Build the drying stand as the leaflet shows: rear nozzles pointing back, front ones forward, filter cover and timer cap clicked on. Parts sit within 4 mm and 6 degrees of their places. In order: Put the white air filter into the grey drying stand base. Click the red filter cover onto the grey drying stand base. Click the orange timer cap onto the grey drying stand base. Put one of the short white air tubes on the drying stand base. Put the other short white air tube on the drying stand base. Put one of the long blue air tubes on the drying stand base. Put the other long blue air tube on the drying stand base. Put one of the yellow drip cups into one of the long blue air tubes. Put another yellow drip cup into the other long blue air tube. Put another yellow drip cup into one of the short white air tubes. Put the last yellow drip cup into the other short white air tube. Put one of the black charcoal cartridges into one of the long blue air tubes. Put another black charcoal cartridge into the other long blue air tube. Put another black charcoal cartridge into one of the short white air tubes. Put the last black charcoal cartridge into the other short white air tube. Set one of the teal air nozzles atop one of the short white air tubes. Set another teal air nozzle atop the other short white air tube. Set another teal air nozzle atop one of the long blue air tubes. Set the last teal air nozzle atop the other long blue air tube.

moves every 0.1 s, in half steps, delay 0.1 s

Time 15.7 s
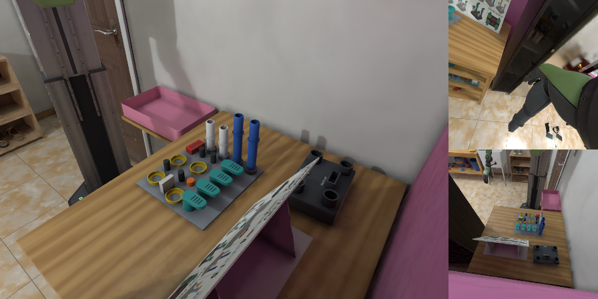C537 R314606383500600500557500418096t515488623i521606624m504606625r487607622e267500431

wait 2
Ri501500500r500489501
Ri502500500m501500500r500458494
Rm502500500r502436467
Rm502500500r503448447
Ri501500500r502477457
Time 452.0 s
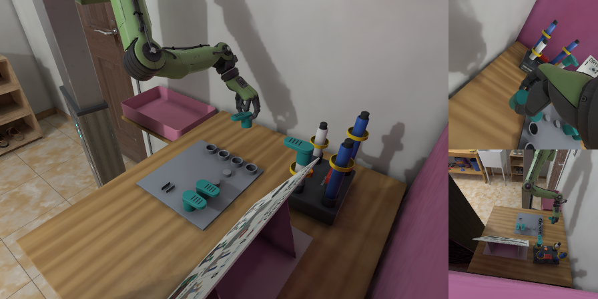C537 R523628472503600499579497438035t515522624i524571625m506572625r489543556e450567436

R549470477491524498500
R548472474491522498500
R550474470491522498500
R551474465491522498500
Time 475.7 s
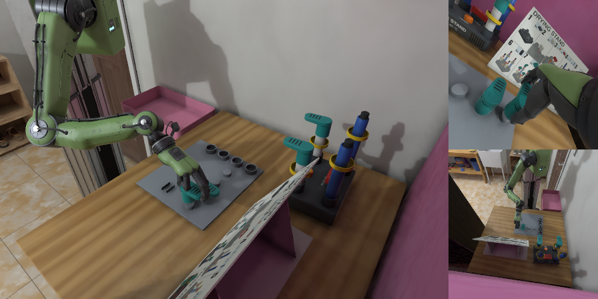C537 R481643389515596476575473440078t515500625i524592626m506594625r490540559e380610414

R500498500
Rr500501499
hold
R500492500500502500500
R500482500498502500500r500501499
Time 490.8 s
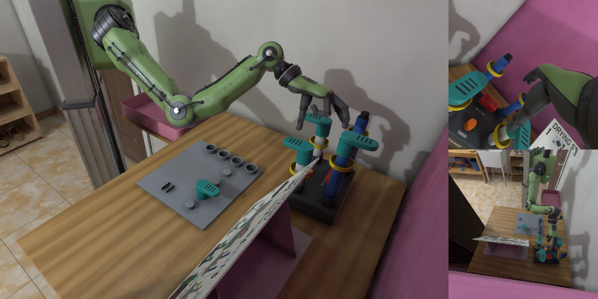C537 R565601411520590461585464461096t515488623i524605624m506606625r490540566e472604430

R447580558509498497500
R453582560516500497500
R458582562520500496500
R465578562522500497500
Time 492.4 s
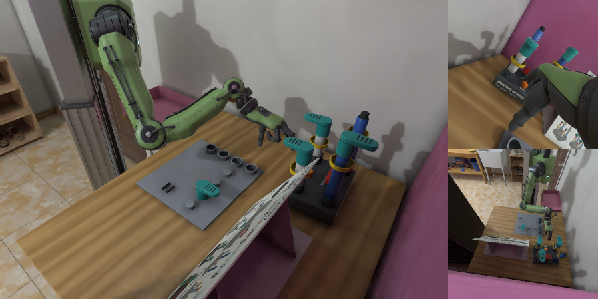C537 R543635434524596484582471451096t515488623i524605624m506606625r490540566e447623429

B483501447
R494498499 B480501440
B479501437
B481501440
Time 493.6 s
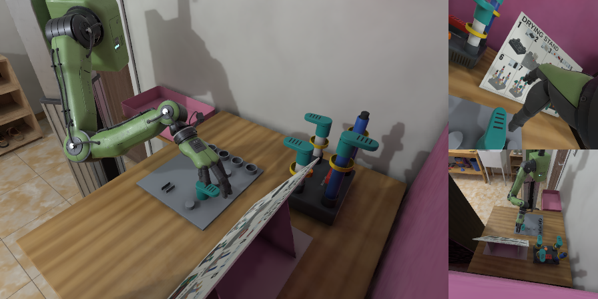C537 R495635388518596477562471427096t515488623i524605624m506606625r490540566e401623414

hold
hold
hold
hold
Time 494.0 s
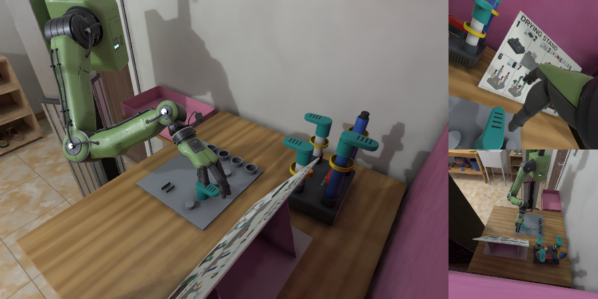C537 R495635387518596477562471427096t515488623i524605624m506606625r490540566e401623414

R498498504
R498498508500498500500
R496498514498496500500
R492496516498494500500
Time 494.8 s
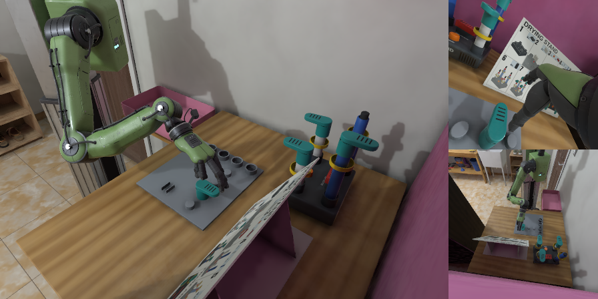C537 R492634392519595476565469431096t515488623i524605624m506606625r490540566e399624414

R493502520500494500500
R493506518500494500500
R493508518500494498500
R494510516500494498500
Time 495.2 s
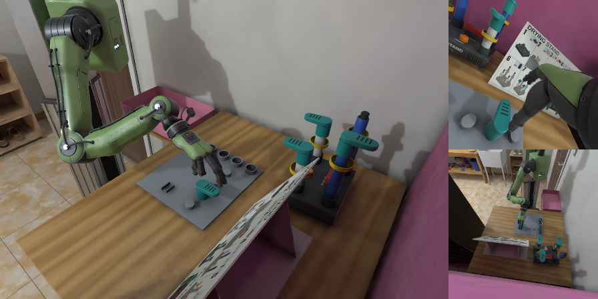C537 R491634396520595476568469434096t515488623i524605624m506606625r490540566e396624414

R494512516500494498500
R496512516500492498500
R496516514500492500500
R498520510500494500500
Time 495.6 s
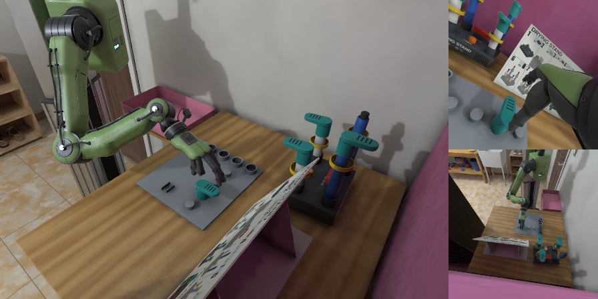C537 R490637399523595477571467437096t515488623i524605624m506606625r490540566e393625415

R498522508502494498500
R500522506
R500518504502496500500
R500516502
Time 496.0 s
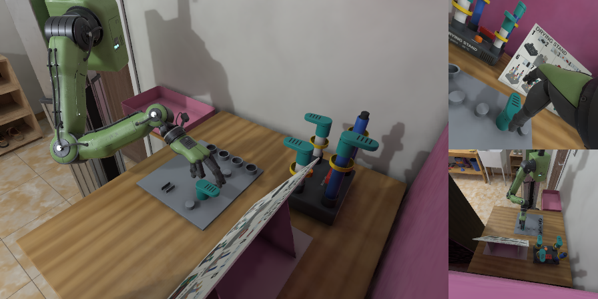C537 R490641400525595479573467439096t515488623i524605624m506606625r490540566e390626416

hold
hold
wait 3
R502500500
hold
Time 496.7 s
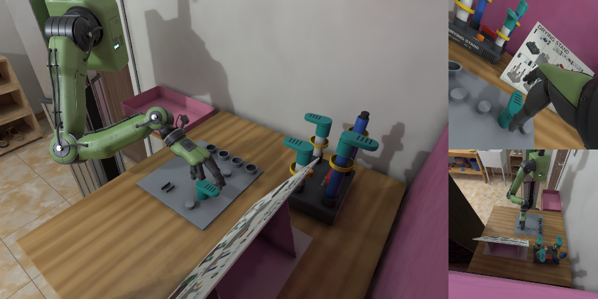C537 R490643400524595479573468440096t515488623i524605624m506606625r490540566e389627416

hold
hold
R500512500500498500500
R500526500500494500500
R500540500m500499500
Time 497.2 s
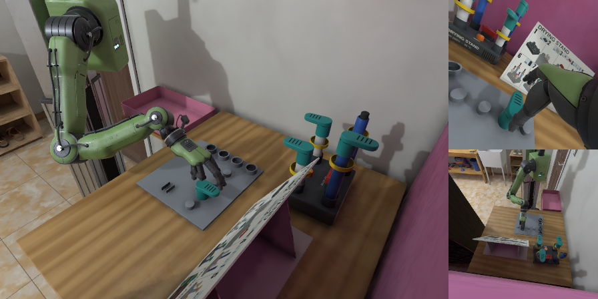C537 R490643400525595479574468440096t515488623i524605624m506606625r490540566e389627417

R500542498502496500500
R500536500502496502500
R500524500
R500514500
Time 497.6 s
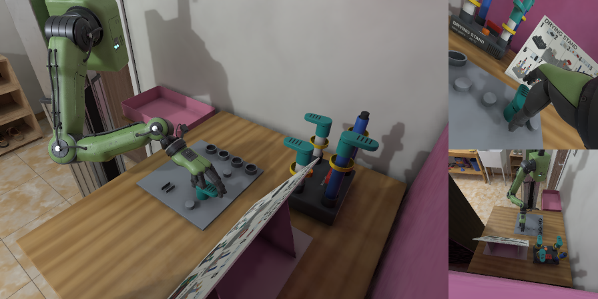C537 R490651400525595481576469443096t515488623i524605624m506605625r490540566e386628418

hold
hold
Rt500504501i500496501m500496500
Ri500495501m500495500
Ri500494501
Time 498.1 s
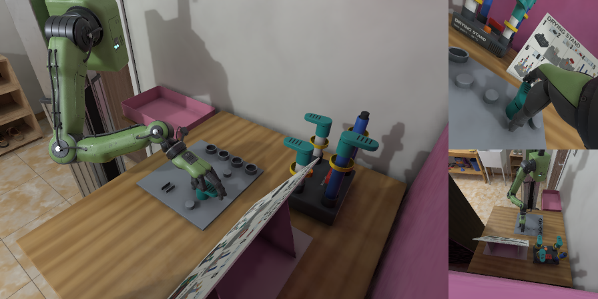C537 R490653400524595481576469443096t515489623i524604625m506604625r490540566e386629419

Rt500506500i500495500m500495500
Rt500506500i500496500m500495500
Rt500505500i500496500m500495500
Rt500499500i500501500m500495500
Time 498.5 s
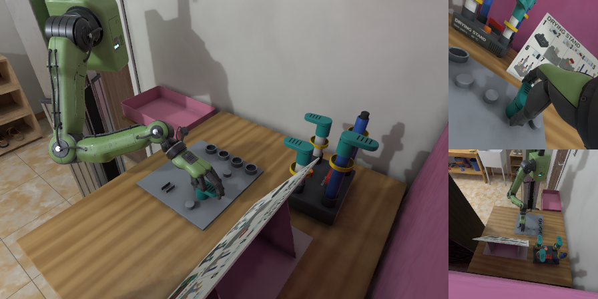C537 R490653400524595481576469443086t515496624i524597626m506597625r490540566e386629419

Rt500499500m500495500
Rt500507501i500498500m500499500
Rt500516501i500493501m500496500r500501498
Rt500523501i500489501m500492500r500500497
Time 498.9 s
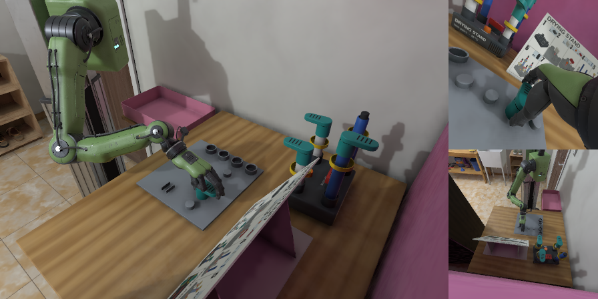C537 R490653400524595481576469443084t515497624i524596626m506595625r490540566e386629419

Rt500522501i499490501m500488500r500500497
R500498502i499490501m500487500r500500497
R500490500t501522500m500487499r500500497
R500478500498502498500r500500497
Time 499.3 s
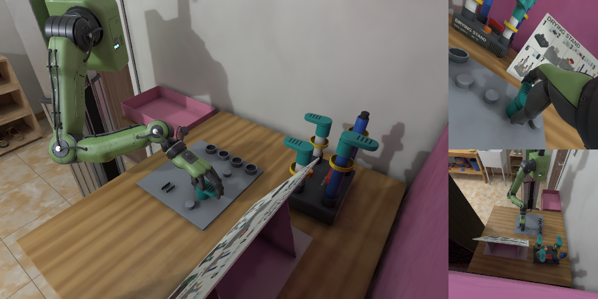C537 R490653400524595481576469443080t515499625i524593626m506595625r490540562e386629419

R500462500498504498500m500488499r500500497
R500456502498504498500
R500460502498504498500r500501497
R500470500498504500500
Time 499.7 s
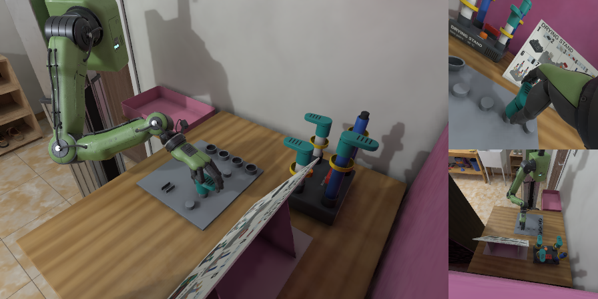C537 R490645400525595479575467442080t516499624i524593626m506594625r490540559e387627417

R500482500
Rt500522500r500501499
hold
hold
Rr500501499 B504500505
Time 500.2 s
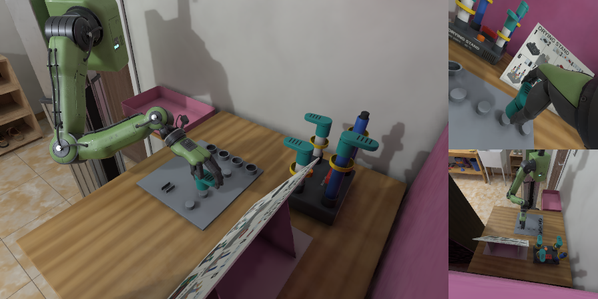C537 R490642400525594478574467441080t516499624i524593626m506594625r490542557e389627416

B516500519
R504502502 B529501536
B536502546
B533501541
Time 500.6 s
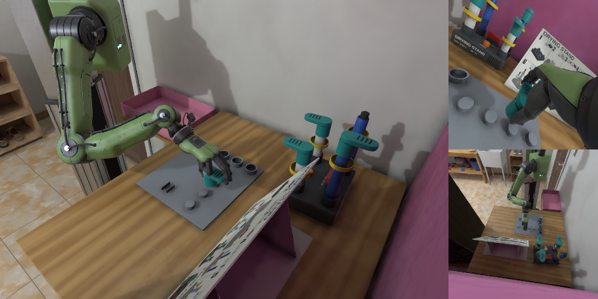C537 R500642405526594480576467445080t516499624i524593626m506594625r490543556e399627417

B520501523
B506500512
R488494499 B499500516
B499500531
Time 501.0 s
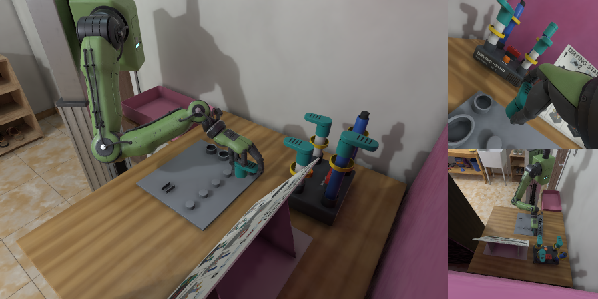C537 R520643416527595482581468451080t516499624i524593626m506594625r490543556e417627418

B500500547
R508502503 B500500561
B500500569
B500500575
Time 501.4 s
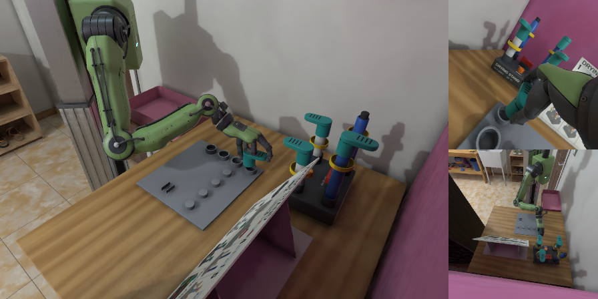C537 R530643432529595485586467461080t516499624i524593626m506594625r490543556e427627422

R499498502 B500500576
R503500503500498500500 B500500574
B500500569
R498500499 B500500560
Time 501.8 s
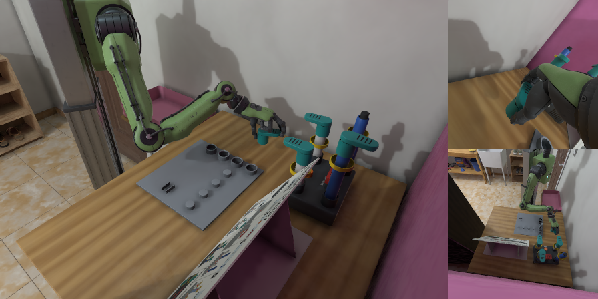C537 R543642464532594492592467481080t516499624i524593626m506594625r490543556e446627433

R496500498500500500500 B500500548
B500500533
B500500517
R499500497
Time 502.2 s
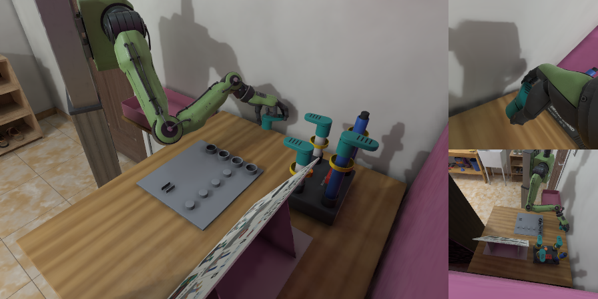C537 R549642487533594497594467495080t516499624i524593626m506594625r490543556e457627442

hold
Rt499522500i498492500m502488499
hold
hold
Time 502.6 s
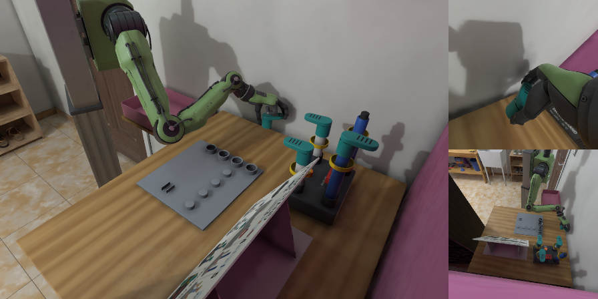C537 R549643488533594497594467495080t515499624i524593626m506594625r490543556e457627442

hold
R512488486496504499500
R526476469493510500500
R539460452487516501500
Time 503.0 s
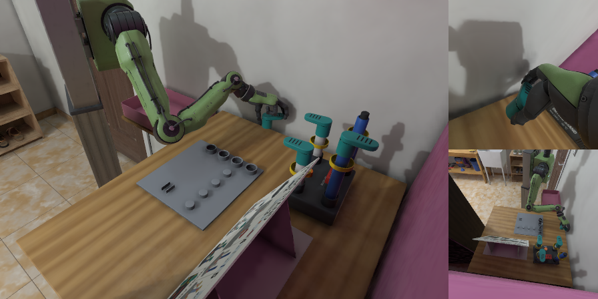C537 R549642487533594496594467495079t515499624i524592625m507594625r490543556e458626442

R548448439484520502500
R554436430484524502500t501522500i498493501m500488500
R555428429487524501500
R554422430488524499500
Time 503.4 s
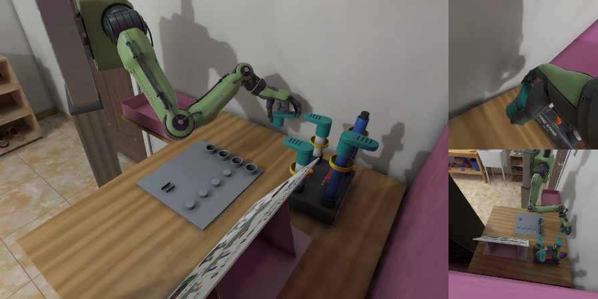C537 R559632475531594482593467485080t515499624i524593625m507594625r490543556e467620441

R552420434490522501500
R555418436493520500500
R559418441496516499500
R563418446498512499500
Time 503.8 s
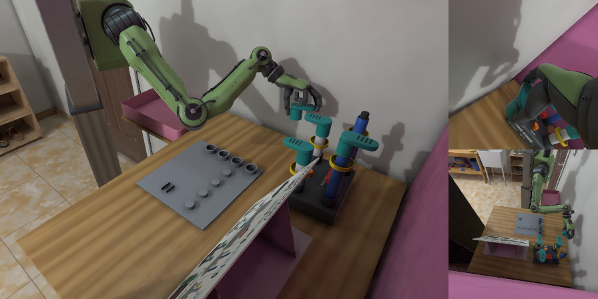C537 R570616461526592472590466473080t515499624i523593626m506595625r490543556e479611443

R565420450501510498500
R571422451504506498500
R574426451505502496500
R574432446506502494500
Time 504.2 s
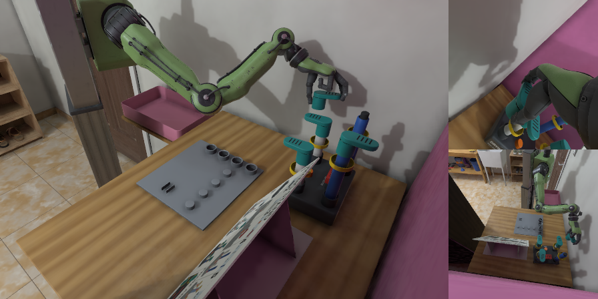C537 R584600450524593471588466466080t515499624i523593626m506595625r490543556e491601449

R570436439509502494500
R560444425509504494500
R546454413509506494500
R529470406509510494500
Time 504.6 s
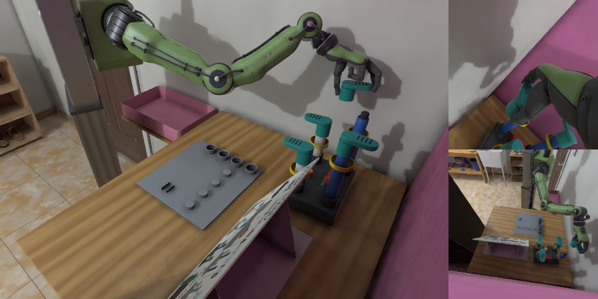C537 R599587438526594477586467462080t515499624i523593626m506595625r490543556e500586454

R513484408509512497500
R501496423508512498500
R495502443506510499500
R495504468
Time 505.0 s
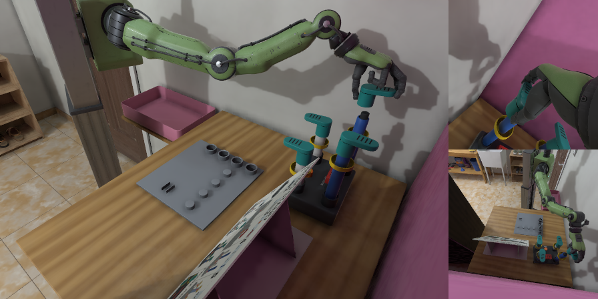C537 R602583420526595481583468453080t515499624i523593626m506595625r490543556e502574451

R497504486500504500500
hold
hold
hold
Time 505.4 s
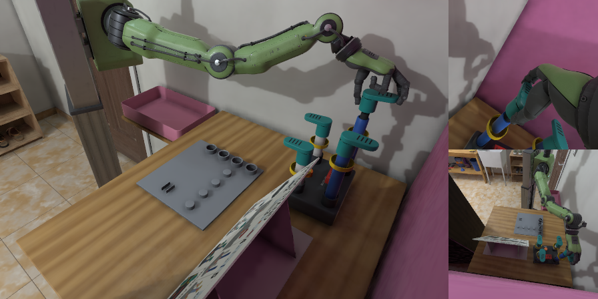C537 R602584416526595482581469450080t515499624i523593626m506595625r490543556e502572450

R498508499
R500516500497502501500t502521500i499491501
R499524502
R499524502
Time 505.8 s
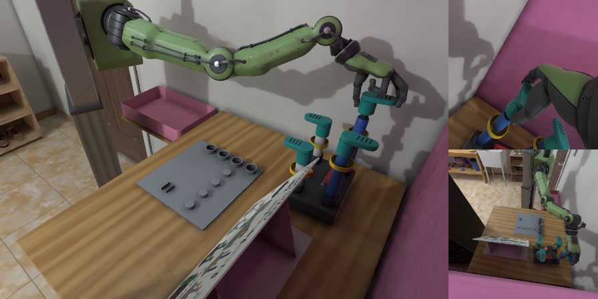C537 R602586415525595481581468450080t516499624i523593626m506594625r490543556e502574450

R500522500
R500516500500500500500
R499514502
R499512502499500502500t499522500i499492501
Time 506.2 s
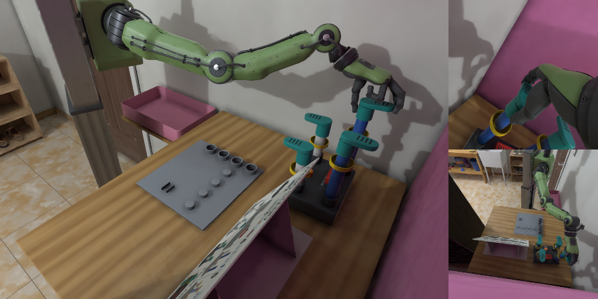C537 R602590415525595480580468450080t516499624i523593626m506594626r490543556e501576449

hold
R499502502500500500500
hold
hold
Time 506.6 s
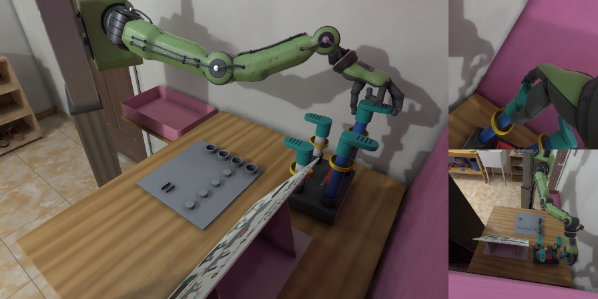C537 R602592416524595480581468450080t516499624i524593626m506594626r490543556e501577449

R500504500t500519501i499493501m501491500
R499508502t500515501i499495501m501493500
R499512502t500513501i499496501m501494500
R499512502499500502500t499511501i499497500m501495500
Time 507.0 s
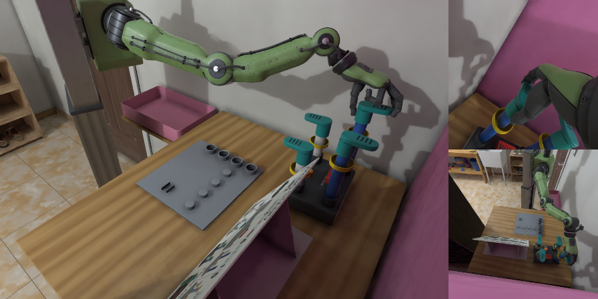C537 R602593416524595479580468450080t516499624i524593626m506595626r490543556e501578449

R497512501t499509501m501496500
R499510502i499498500
R499508502t500508501
R499508502t500506501i499499500m500497500
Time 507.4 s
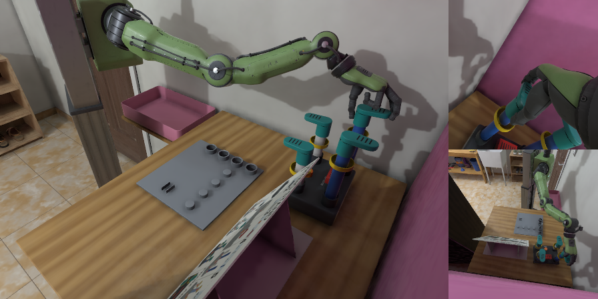C537 R601595416524595479581469450081t515498624i524594626m507595626r490543556e500579449

Rt500502500i500499500m500499500
R500502500500500500500t500499500i500500501m500501500
Rt500498500i500502500m500502500
Rt500497500i500503500m500503500
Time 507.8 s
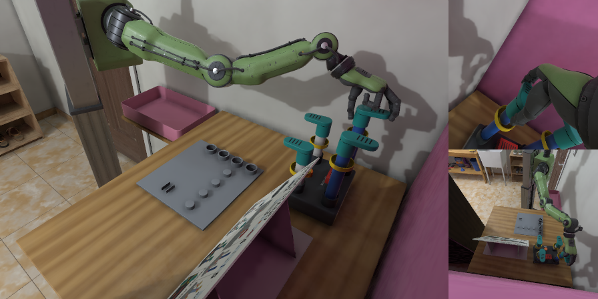C537 R601596416523595479581469450084t515497624i524595626m506596626r490543556e500579449

Rt500496500i500504500m500504500
Rt500492499i500509499m500508500r500498504
Rr500497506
Rr500498508
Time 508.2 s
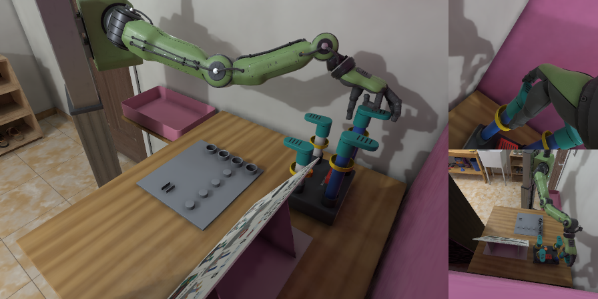C537 R601596416523595479581469450096t515490624i524603625m507603626r490542558e500579449

R500500500
R500498500r500500504
R500488500m500501500
R499474502
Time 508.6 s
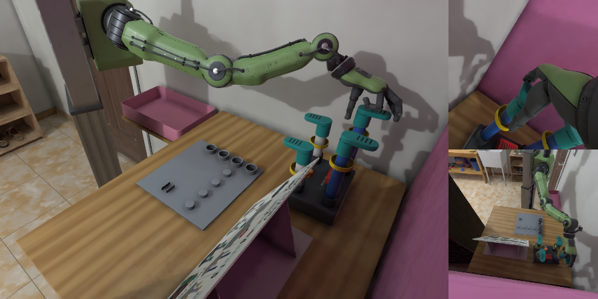C537 R601596416523595479581469450096t515488623i524606624m507605626r490540565e500579449

R497460501501498498500r500500501
R498454499
R498458499501498498500
R500470500
